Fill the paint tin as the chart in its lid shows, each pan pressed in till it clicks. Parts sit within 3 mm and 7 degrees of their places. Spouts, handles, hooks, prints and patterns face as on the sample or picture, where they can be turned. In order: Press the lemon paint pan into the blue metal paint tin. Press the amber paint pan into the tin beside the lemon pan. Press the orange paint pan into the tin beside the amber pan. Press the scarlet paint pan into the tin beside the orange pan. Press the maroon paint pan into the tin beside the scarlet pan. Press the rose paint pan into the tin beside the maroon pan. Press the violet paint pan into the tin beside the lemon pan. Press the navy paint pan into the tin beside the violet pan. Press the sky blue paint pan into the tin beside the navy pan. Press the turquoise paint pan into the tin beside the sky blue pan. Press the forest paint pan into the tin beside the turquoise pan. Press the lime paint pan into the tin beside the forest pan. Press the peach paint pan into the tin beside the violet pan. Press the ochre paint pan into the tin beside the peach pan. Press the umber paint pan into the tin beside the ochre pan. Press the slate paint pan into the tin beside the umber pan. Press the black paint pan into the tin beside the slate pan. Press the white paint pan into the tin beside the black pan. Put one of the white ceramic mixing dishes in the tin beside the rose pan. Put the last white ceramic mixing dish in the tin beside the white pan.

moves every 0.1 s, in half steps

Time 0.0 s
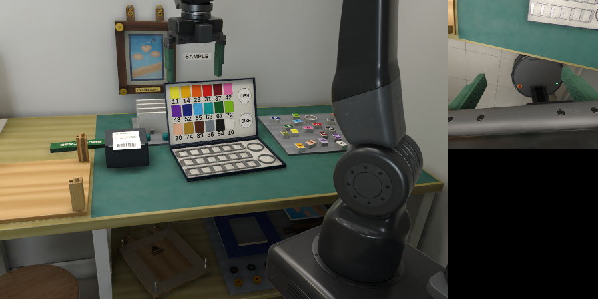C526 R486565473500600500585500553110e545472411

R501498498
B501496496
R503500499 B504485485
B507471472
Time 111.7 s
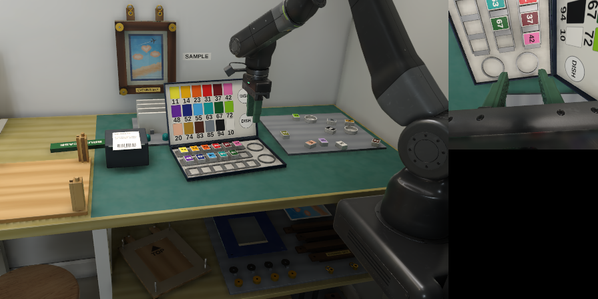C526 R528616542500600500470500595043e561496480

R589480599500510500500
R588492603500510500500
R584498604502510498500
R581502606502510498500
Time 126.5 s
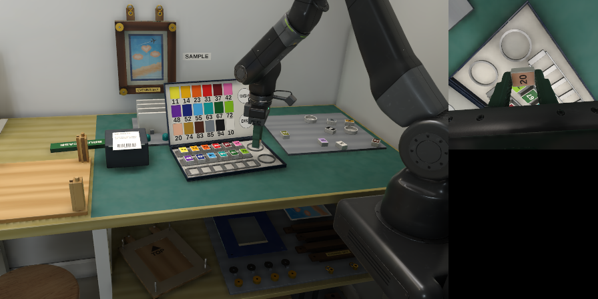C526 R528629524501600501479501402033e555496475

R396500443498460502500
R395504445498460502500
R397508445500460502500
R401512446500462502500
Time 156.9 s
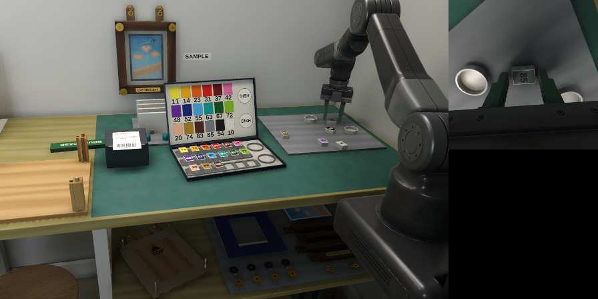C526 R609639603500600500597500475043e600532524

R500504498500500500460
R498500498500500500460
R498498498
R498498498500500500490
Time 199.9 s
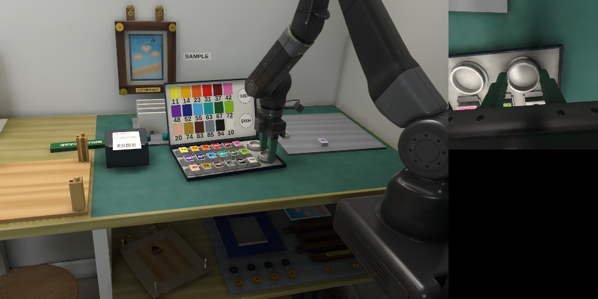C526 R540640526501600500535500406046e557501483

R502512498
R502508498
R502506498
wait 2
R502502498
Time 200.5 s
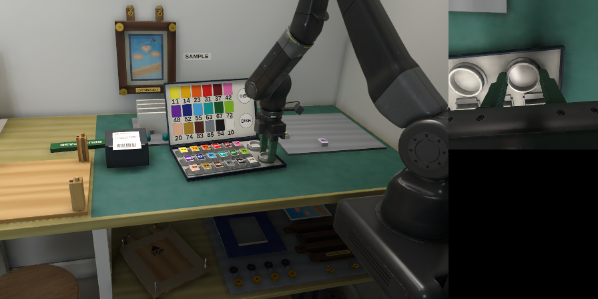C526 R540641526500600500535500406046e556502484

R502500498500498500509
hold
hold
hold
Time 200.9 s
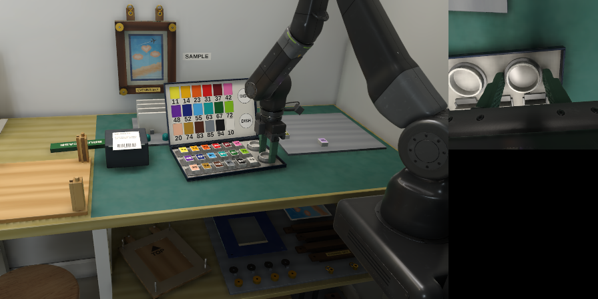C526 R540641526501600500535500406055e556502484

R500496498
R500490498
R502482498
R502462498
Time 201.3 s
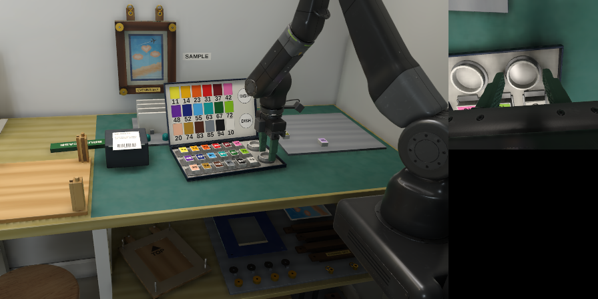C526 R540638526501600500535500406055e557500483

R503442497
R505424489
R507416485
R511420480
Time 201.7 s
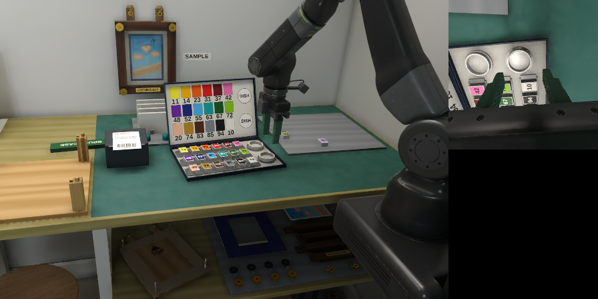C526 R541622524500600500535500406055e564491474

R512432474
R511456470
R511478470500500500535
R513490470
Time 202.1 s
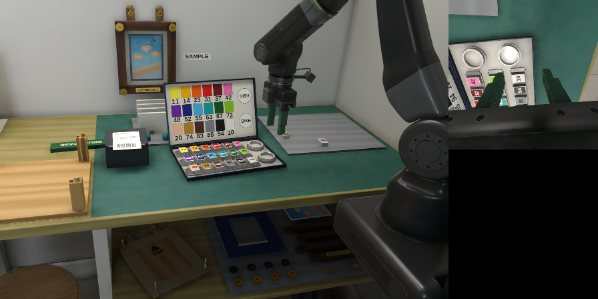C526 R543614518500600500535500407055e570484466

R515496470
R513500470
R510500472
R509498475
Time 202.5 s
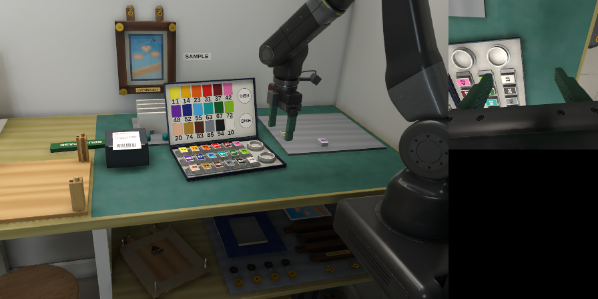C526 R545613512500600500536500407090e572481462

R508498483
R506500491
R503500495
hold
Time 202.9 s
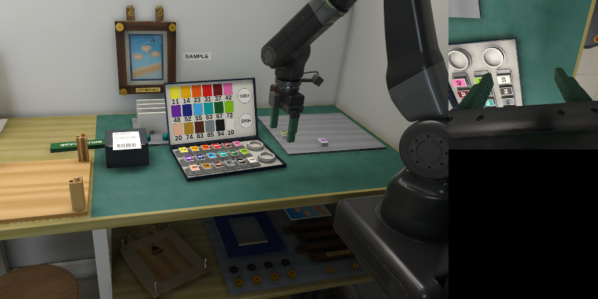C526 R546613509500600500535500406090e573481461

hold
hold
hold
hold
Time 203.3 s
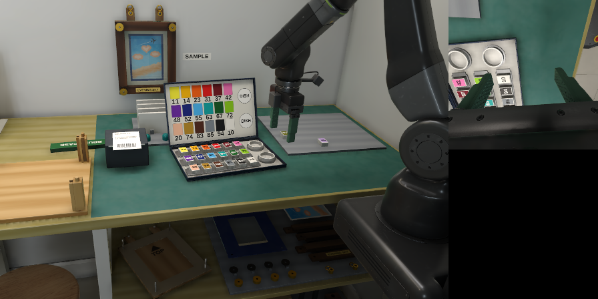C526 R546613509500600500535500406090e573481461

hold
hold
hold
hold
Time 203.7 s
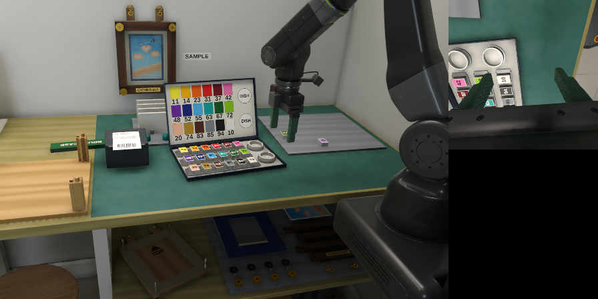C526 R546613509500600500535500406090e573481461

done
